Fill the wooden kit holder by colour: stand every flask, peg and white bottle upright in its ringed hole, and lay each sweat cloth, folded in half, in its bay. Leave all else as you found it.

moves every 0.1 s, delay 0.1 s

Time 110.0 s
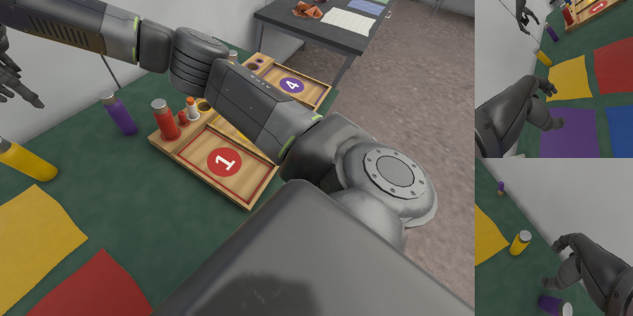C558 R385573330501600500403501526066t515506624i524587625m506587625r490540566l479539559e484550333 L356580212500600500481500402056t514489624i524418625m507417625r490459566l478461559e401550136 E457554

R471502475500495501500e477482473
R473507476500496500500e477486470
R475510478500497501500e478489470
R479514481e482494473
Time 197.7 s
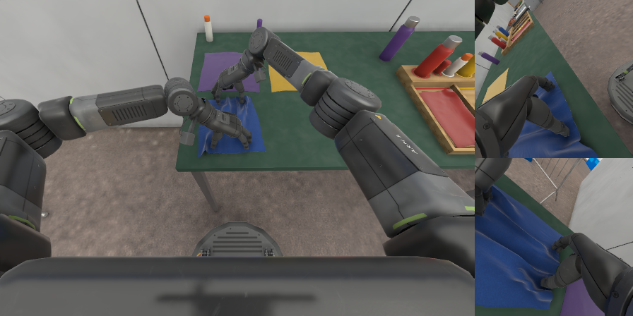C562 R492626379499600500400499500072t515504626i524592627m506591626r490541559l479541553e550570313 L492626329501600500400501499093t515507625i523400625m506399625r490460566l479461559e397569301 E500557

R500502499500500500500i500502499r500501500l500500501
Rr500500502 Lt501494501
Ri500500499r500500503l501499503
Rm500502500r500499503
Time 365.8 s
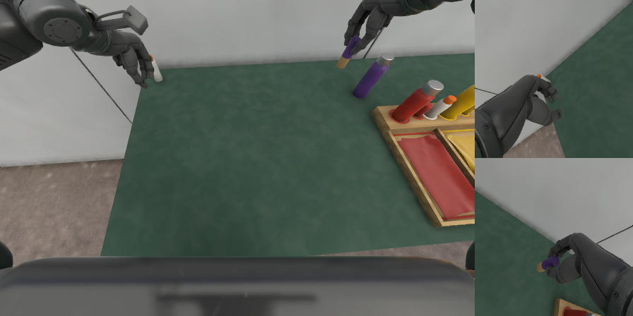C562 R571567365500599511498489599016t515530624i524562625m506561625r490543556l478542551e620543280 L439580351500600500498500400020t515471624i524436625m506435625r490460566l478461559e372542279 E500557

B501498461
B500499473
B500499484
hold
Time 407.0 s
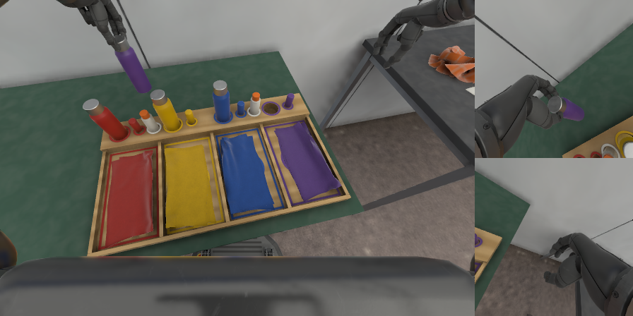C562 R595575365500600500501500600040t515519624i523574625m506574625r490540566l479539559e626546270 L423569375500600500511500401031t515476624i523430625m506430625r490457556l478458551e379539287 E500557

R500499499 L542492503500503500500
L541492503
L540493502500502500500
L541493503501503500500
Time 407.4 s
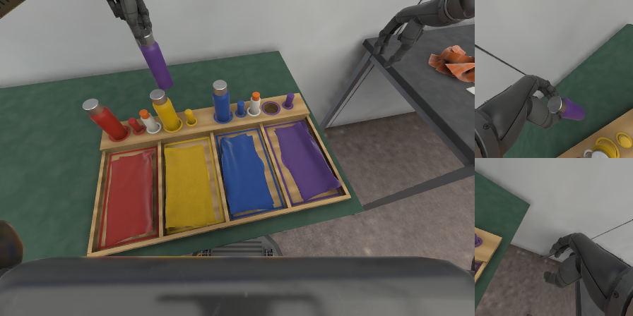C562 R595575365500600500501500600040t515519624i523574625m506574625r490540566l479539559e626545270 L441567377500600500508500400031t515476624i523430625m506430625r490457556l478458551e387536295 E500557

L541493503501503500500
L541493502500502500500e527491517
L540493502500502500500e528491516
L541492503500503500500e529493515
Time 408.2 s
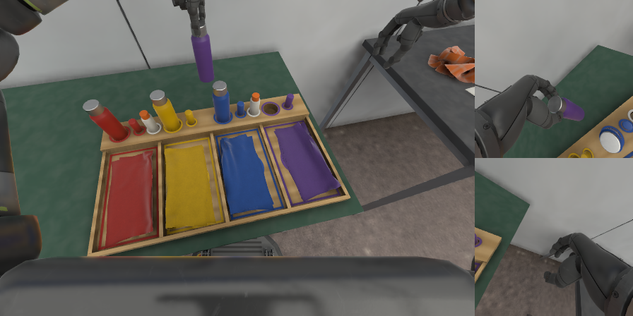C562 R595575365500600500501500600040t515519624i523574625m506574625r490540566l479539559e626546270 L476563380500600500500500400031t515476624i523430625m506430625r490457556l478458551e410531309 E500557

L540493501500503500500
L540494498
L540495495501502500500e533495506
L540496492501503500500e532494504
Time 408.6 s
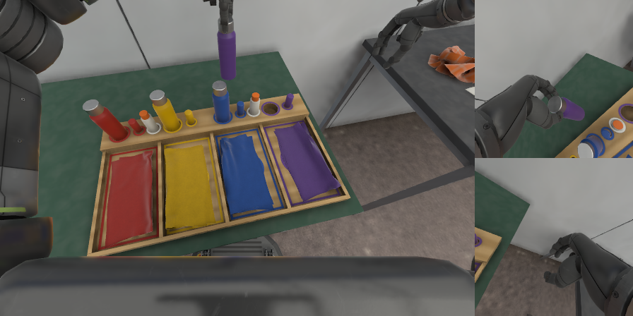C562 R595575365500600500501500600040t515519624i523574625m506574625r490540566l479539559e626546270 L493561380500600500497500400031t515476624i523430625m506430625r490457556l478458551e424529313 E500557

L539498488500503500500e530496503
L537499484500503500500e527498502
L537502480501503500500e526499502
L535502478501503500500e523499500
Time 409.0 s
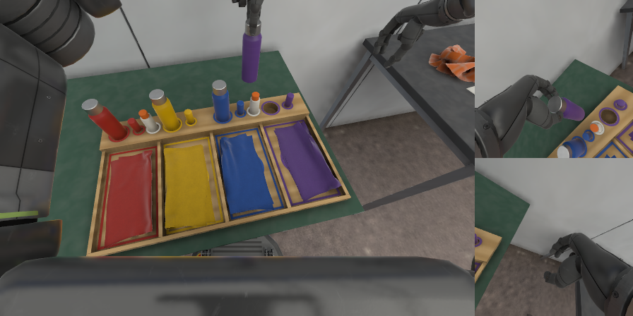C562 R595575365500600500501500600040t515519624i523574625m506574625r490540566l479539559e625545270 L510561374499600500492500400031t515476624i523430625m506430625r490457556l478458551e437527314 E500557

L533505478e523500500
L530510479500502500500e521503500
L524516482500502500500e518506501
L515520487e510511502
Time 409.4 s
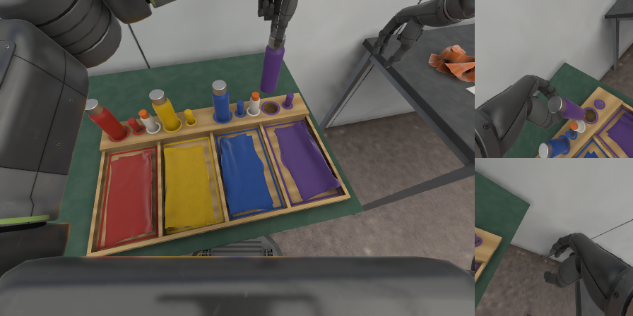C562 R595575365500600500501500600040t515519624i523574625m506574625r490540566l479539559e625545270 L524565366499600501489501401031t515476624i523430625m506430625r490457556l478458551e446527314 E500557

L506519493e504510502
L501516496e502509502
L499510498e500506501
L499507498e502504501
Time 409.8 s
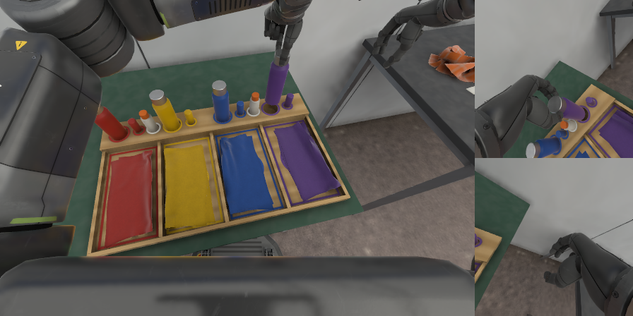C562 R595575365500600500501500600040t515519624i523574625m506574625r490540566l479539559e625546270 L527574363499600501488501401031t515476624i523430625m506430625r490457556l478458551e448531315 E500557

L499504498e500502500
L499502498t501476493i499514497m500513495
hold
hold
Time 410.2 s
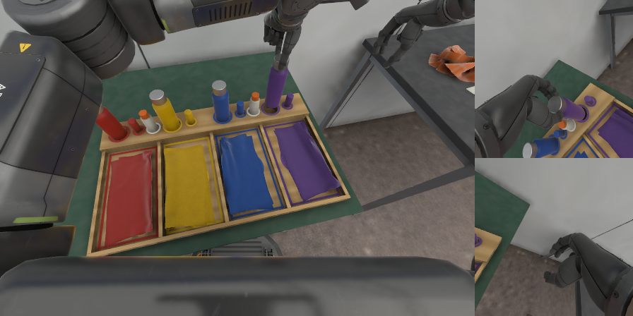C562 R595575365500600500501500600040t515519624i523574625m506574625r490540566l479539559e625545270 L527576363499600501488501401031t515477624i524430625m506430625r490457556l478458551e447533315 E500557

L499498499
hold
L499498499
hold
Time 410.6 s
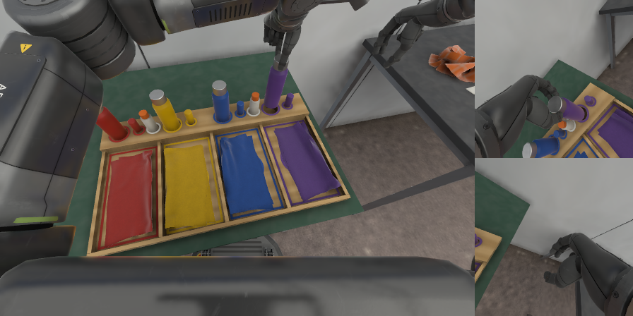C562 R595575365500600500501500600040t515519624i523574625m506574625r490540566l479539559e625546270 L527576363499600501488501401031t515477624i524430626m506430625r490457556l478458551e448533315 E500557

hold
L498498499
hold
L498497499
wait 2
L499499498
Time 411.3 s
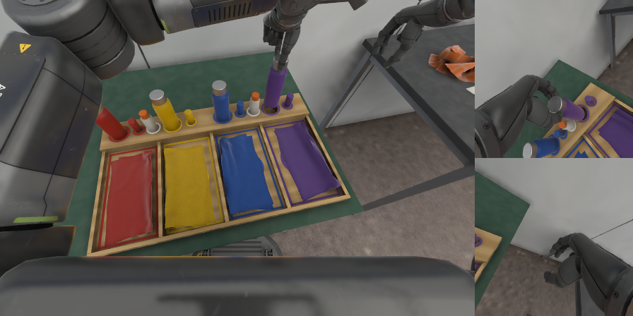C562 R595575365500600500501500600040t515519624i523574625m506574625r490540566l479539559e625546270 L527576363499600501488501401031t515477624i524430626m506430625r490457556l478458551e447533315 E500557

L499500499
L499502499500500499500
L499503500
L499504500500500499500
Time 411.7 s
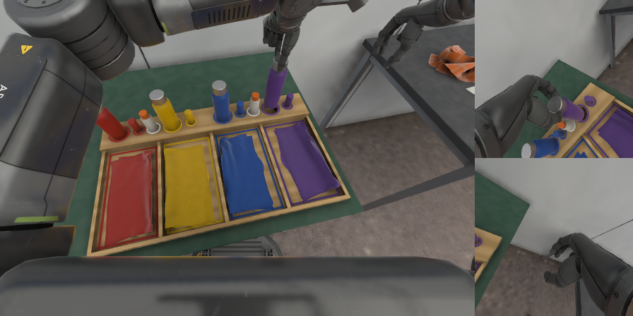C562 R595575365500600500501500600040t515519624i523574625m506574625r490540566l479539559e625546270 L527577363500600501488501401031t515477624i524430626m506430625r490457556l478458551e447533315 E500557

L499505500501500499500
L499506499
L499506499500500499500t503476493i497513496m500513495
L499505499
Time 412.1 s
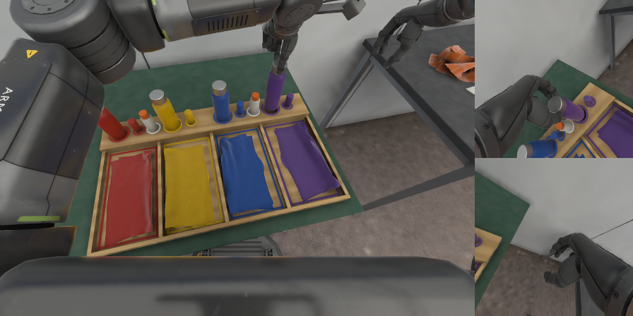C562 R595575365500600500501500600040t515519624i523574625m506574625r490540566l479539559e625545270 L527580364501600501488501401031t515477624i524430626m506430625r490457556l478458551e446535316 E500557

L499503499
L499502499
hold
L499499498
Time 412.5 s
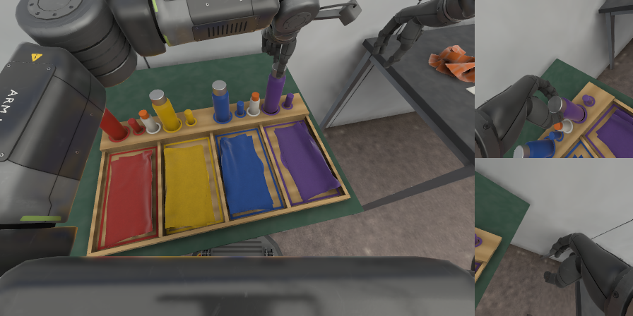C562 R595575365500600500501500600040t515519624i523574625m506574625r490540566l479539559e625545270 L527582364501600501488501401032t515477624i523430625m506430625r490457556l478458551e446537316 E500557

hold
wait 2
L499498499
L499499499
L500500499
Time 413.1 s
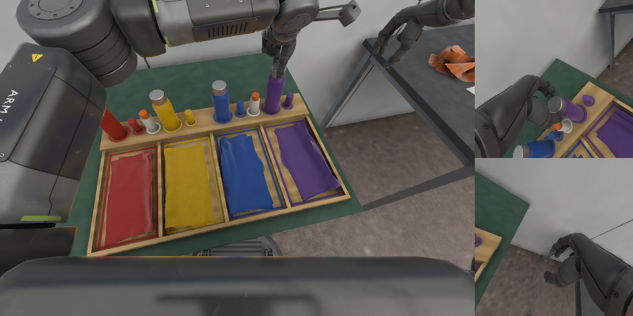C562 R595575365500600500501500600040t515519624i523574625m506574625r490540566l479539559e625546270 L527583364501600501488501401032t515477624i523430625m506430625r490457556l478458551e446537316 E500557

L500501498
L499502498
L499502499
L499501499
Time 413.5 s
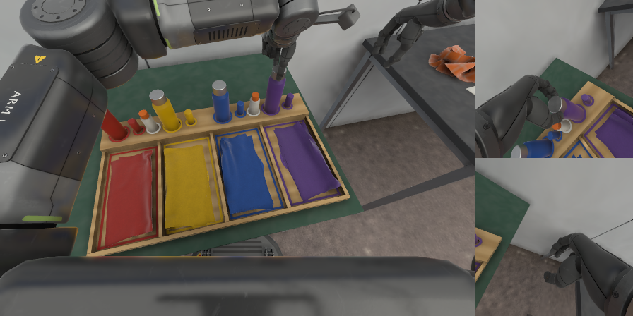C562 R595575365500600500501500600040t515519624i523574625m506574625r490540566l479539559e625546270 L527584364501600501488501401032t515477624i523430625m506431625r490457556l478458551e446537316 E500557

L499500499
hold
hold
hold
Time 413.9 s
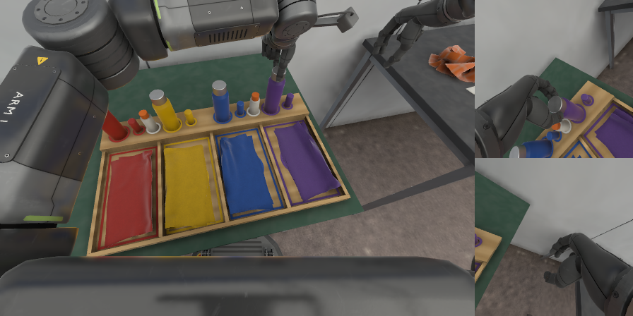C562 R595575365500600500501500600040t515519624i523574625m506574625r490540566l479539559e625545270 L527585364501600501488501401032t515477624i523430625m506431625r490457556l478458551e446538316 E500557

L499499499
L499501499
L499503499
L499504498t501476493i499513496
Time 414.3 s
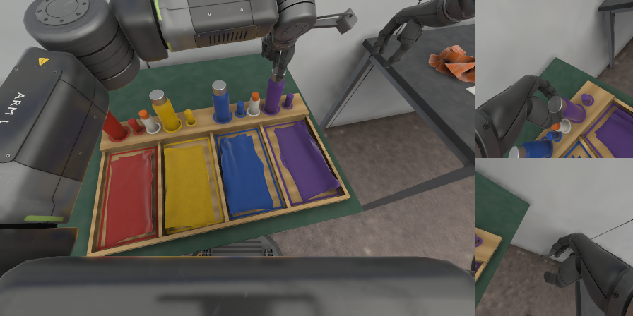C562 R595575365500600500501500600040t515519624i523574625m506574625r490540566l479539559e625546270 L527586364501600501488501401032t515477624i523430625m506431625r490457556l478458551e446538316 E500557

L499505498
L499505499
L499504499
L499502499
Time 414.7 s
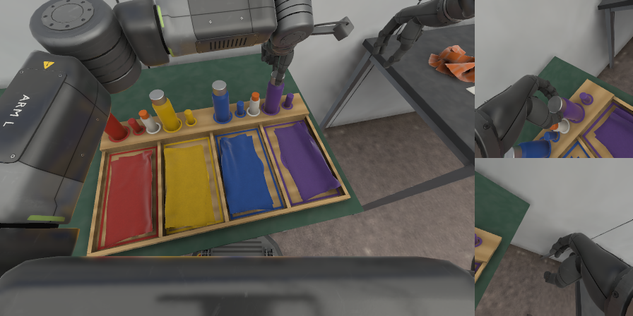C562 R595575365500600500501500600040t515519624i523574625m506574625r490540566l479539559e625545270 L527589364501600501488501401031t515477624i523430625m506430625r490457556l478458551e446540316 E500557

L499501499
L499499499
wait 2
L499499499t500487498i499507499m500506498
Lt499500500i500501500m500501500
Lt500501500i500499500m500499500
Lt500501500i500498500m500498500
Lt500501500i500498500m500498500
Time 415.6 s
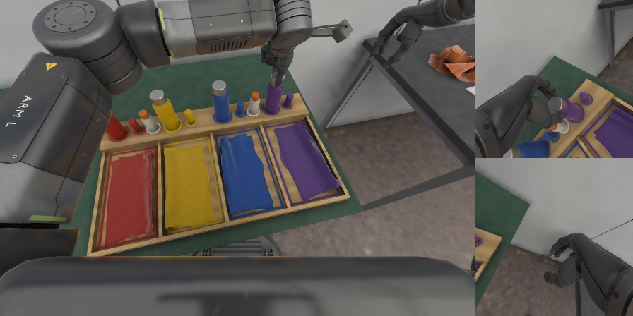C562 R595575365500600500501500600040t515519624i523574625m506574625r490540566l479539559e625546270 L527589364501600501488501401035t515479624i524429625m506429625r490457556l478458551e446541317 E500557

Lt500502500i500497500m500497500
Lt500508500i500491500m500492500r500501504l501502502
Lt500510500i500489500m500489500l500501503
Li500492500r500502507l501502506
Ll500500504
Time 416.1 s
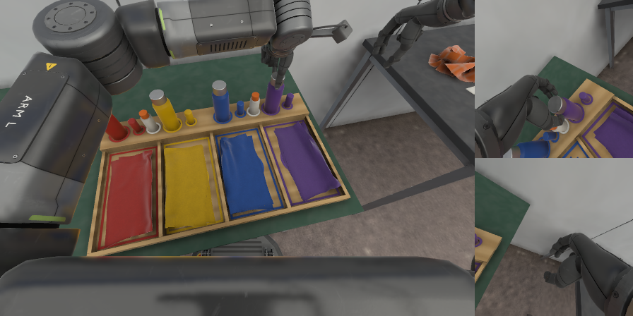C562 R595575365500600500501500600040t515519624i523574625m506574625r490540566l479539559e625546270 L527590364501600501488501401050t515486625i524420625m506421625r490458559l478460553e446541317 E500557

Lr500499503l500500502
Lr500500502l500500502
Lr500500502
Lr500501503
Lr500501501l501500501
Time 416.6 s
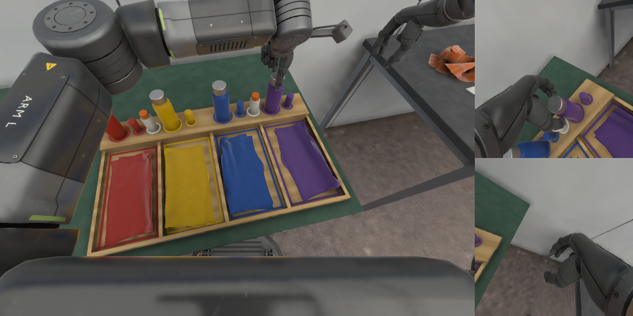C562 R595575365500600500501500600040t515519624i523574625m506574625r490540566l479539559e625546270 L527590364501600501488501401058t515490625i524417625m506417625r490459565l478460558e446541317 E500557

Lr500501501
hold
Rt500494500i500506500m500506500 L499497499t500505500i500494500m500494500l500501501
Rt500489500i500512500m500512500 L499494499t500511500i500488500m500489500
Rt500484500i500517500m500516500 L499487499t500516500i500486500m500484500e502492499
Rt500482500i500518500m500518500 L499479498t500517498i500487500m500483500e502486498
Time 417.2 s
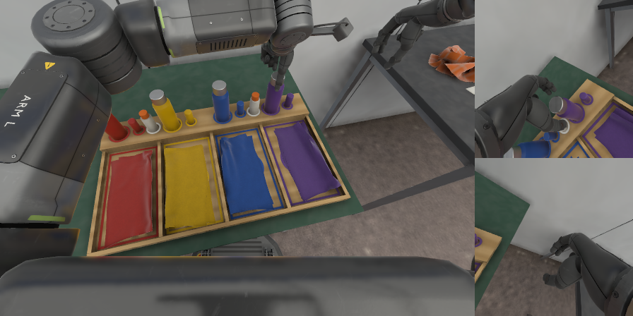C562 R595575365500600500501500600055t515512624i523582625m506582625r490540566l479539559e625545270 L527588364501600501488501401073t515497625i524409626m506409625r490460566l478461559e446540317 E500557

Rt500482500i500518500m500518500 L498470498t500512498i500492500m500487500
Rt500484499m500516500 L498462498i500493499
Ri500507499 L492459498i500496499
Ri500504499 L484459496i500497499
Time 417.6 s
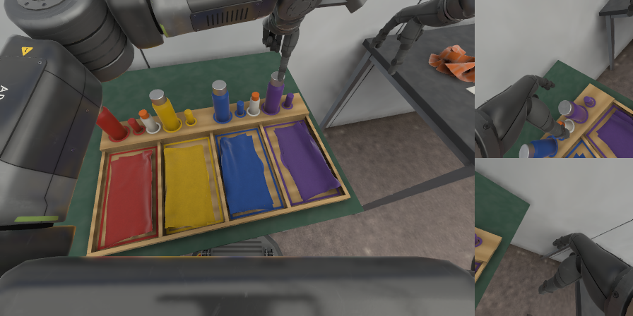C562 R595575365500600500501500600096t515490624i524603625m507604625r490540566l479539559e625545270 L527575363502600501488501401096t515512623i524396625m506394625r490460566l478461559e446534316 E500557

L474467493
Re500500500 L465477491500499500500e470487496
L459486490500498500500e464490495
L458492490
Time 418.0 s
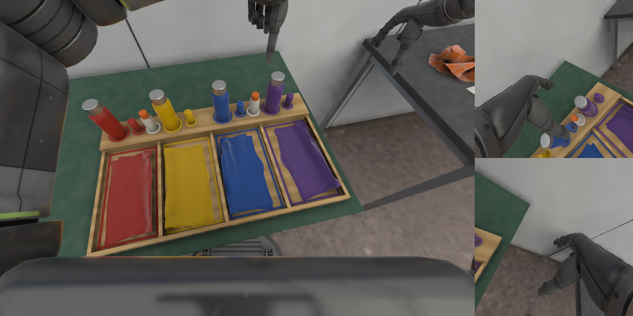C562 R595575365500600500501500600096t515488623i524606624m507606625r490540566l479539559e625545270 L515563361502600501489502401096t515512623i524395625m506393625r490460566l478461559e437527314 E500557

L458494490500498500500
L458493489499498501500
L457493489499498501500
L457494489e463499487
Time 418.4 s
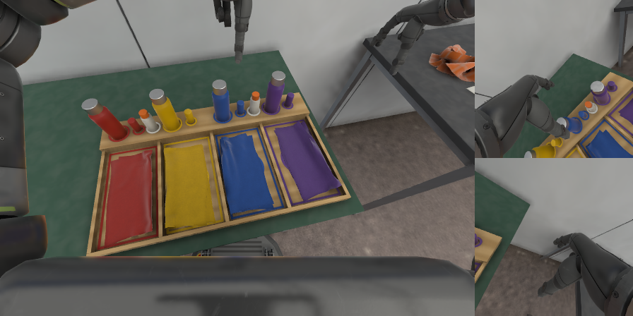C562 R595574365500600500501500600096t515488623i524606624m507606625r490540566l479539559e626545270 L498560357501600501492501400096t515512623i524395625m506393625r490460566l478461559e421526311 E500557

L456494490500498500500e463499485
L457494489e465501484
L458494489499498500500e467502483
L457494490
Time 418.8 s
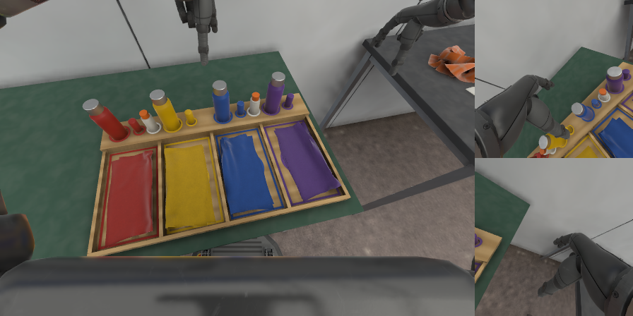C562 R595575365500600500501500600096t515488623i524606624m507606625r490540566l479539559e626545270 L480559353501600501494501400096t515512623i524395625m506393625r490460566l478461559e405527305 E500557

L457494490499499501500
L458494489500498501500
L457493489
L457494489500498500500
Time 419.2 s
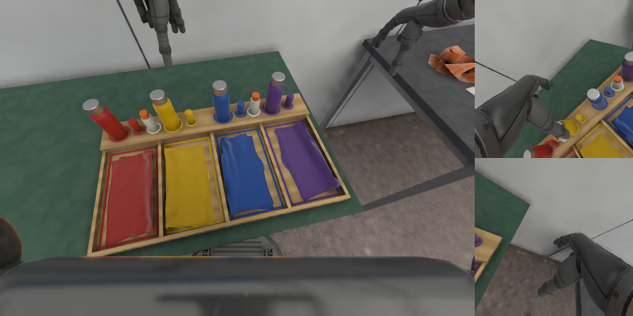C562 R595575365500600500501500600096t515488623i524606624m507606625r490540566l479539559e626545270 L462557350501600501497501400096t515512623i524395625m506393625r490460566l478461559e391529297 E500557

L457494490499498500500
L457494490e476504473
L457494490500498501500e476504471
L457494489500498501500e478506471
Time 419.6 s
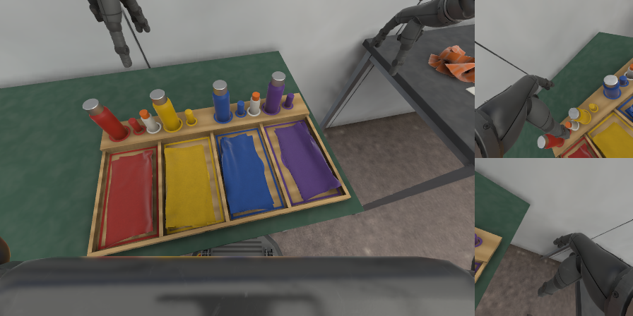C562 R595575365500600500501500600096t515488623i524606624m507606625r490540566l479539559e626545270 L444554346501600500499500400096t515512623i524395625m506393625r490460566l478461559e379531286 E500557

L462494490
L468495492499499500500
L476496494
L485497496500499500500
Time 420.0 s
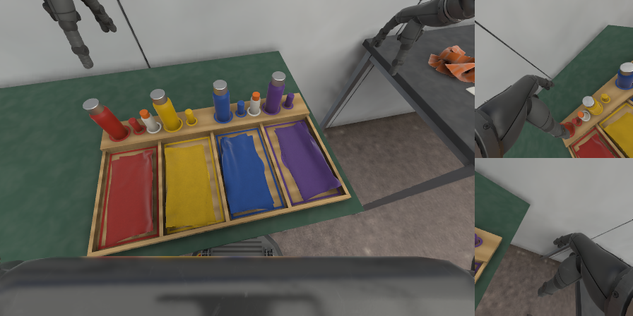C562 R595575365500600500501500600096t515488623i524606624m507606625r490540566l479539559e626545271 L429552343500600500501500400096t515512623i524395625m506393625r490460566l478461559e371534275 E500557

L492498497
hold
hold
hold
hold
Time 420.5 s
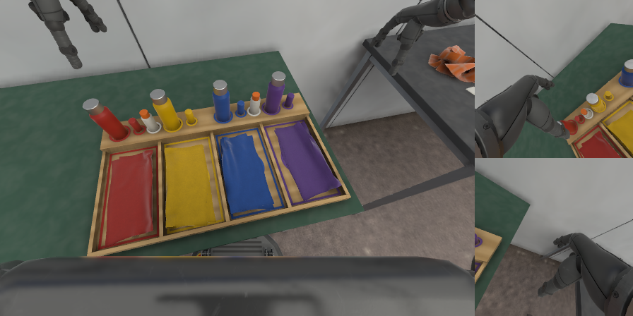C562 R595575365500600500501500600096t515488623i524606624m507606625r490540566l479539559e626545271 L426552342500600500502500400096t515512623i524395625m506393625r490460566l478461559e369535272 E500557

hold
L500500499
hold
L501499499
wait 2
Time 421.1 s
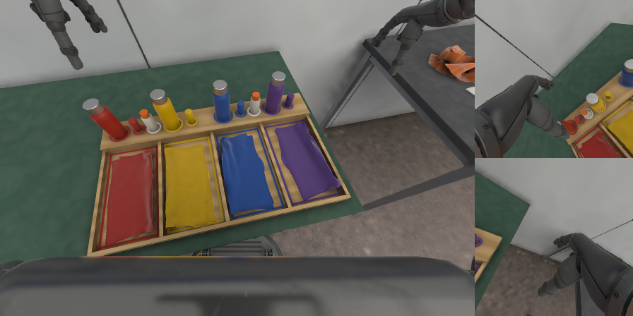C562 R595575365500600500501500600096t515488623i524606624m507606625r490540566l479539559e626545271 L427552342500600500502500400096t515512623i524395625m506393625r490460566l478461559e369535273 E500557

L499499499
hold
hold
hold
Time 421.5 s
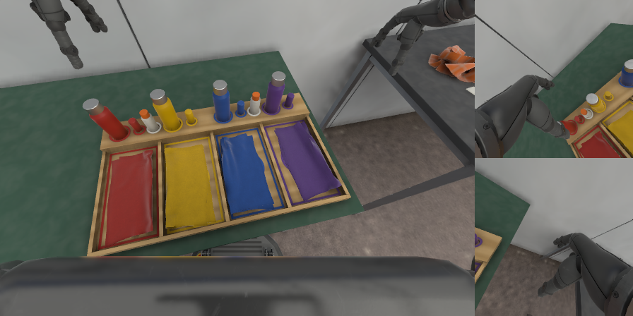C562 R595575365500600500501500600096t515488623i524606624m507606625r490540566l479539559e626545271 L427552342500600500502500400096t515512623i524395625m506393625r490460566l478461559e369535273 E500557

hold
hold
hold
